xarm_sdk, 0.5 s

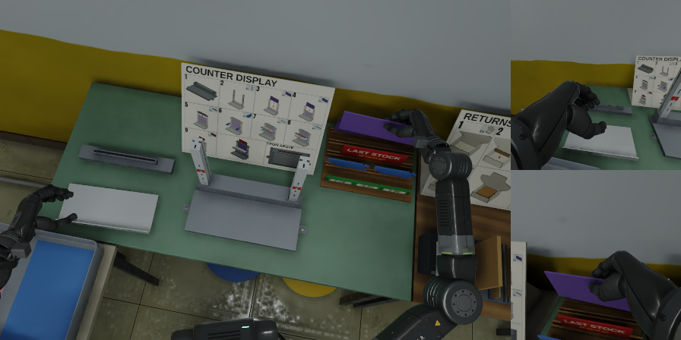R 746 -428 187, 39 56 -73, 91 -34 22, 0, tips 16 40 124, 22 55 126, 4 54 125, -12 63 122, -28 65 110. L 505 391 235, 36 -55 -75, -93 -27 -24, 37, tips 15 -21 125, 21 -73 125, 4 -73 125, -12 -73 122, -28 -76 109. Base. Camera 224 -32 1163, 37 -2 -93, -2 -100 2
right.set_servo_cartesian([746.1, -428.1, 186.6, 163.2, -40.0, 80.5])
right.set_gripper_position(0)
right.move_thumb(15.9, 40.1, 123.6)
right.move_index(21.9, 54.6, 126.0)
right.move_middle(4.2, 54.2, 124.5)
right.move_ring(-12.4, 63.1, 121.9)
right.move_little(-28.0, 65.4, 109.6)
left.set_servo_cartesian([505.5, 391.0, 235.3, -162.0, -37.8, -85.3])
left.set_gripper_position(329)
left.move_thumb(14.8, -21.0, 124.6)
left.move_index(20.9, -73.1, 125.5)
left.move_middle(3.9, -73.2, 125.4)
left.move_ring(-12.4, -73.4, 121.8)
left.move_little(-27.7, -75.6, 109.3)
base.move(0.0, 0.0, 0.0)

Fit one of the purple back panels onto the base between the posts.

right.set_servo_cartesian([721.9, -413.2, 231.2, 163.8, -40.4, 80.5])
right.move_thumb(17.0, 51.0, 118.6)
right.move_index(21.1, 47.2, 123.5)
right.move_middle(5.2, 50.7, 123.0)
right.move_ring(-12.4, 63.0, 121.9)
right.move_little(-28.0, 65.3, 109.5)
left.set_servo_cartesian([505.3, 390.9, 235.5, -162.0, -37.8, -85.3])
left.set_gripper_position(331)
left.move_thumb(14.7, -21.0, 124.6)
left.move_index(21.0, -73.3, 124.8)
left.move_middle(3.8, -73.2, 125.5)
left.move_ring(-12.4, -73.8, 121.8)
left.move_little(-27.7, -75.8, 109.3)
base.move(0.0, 0.1, 0.0)
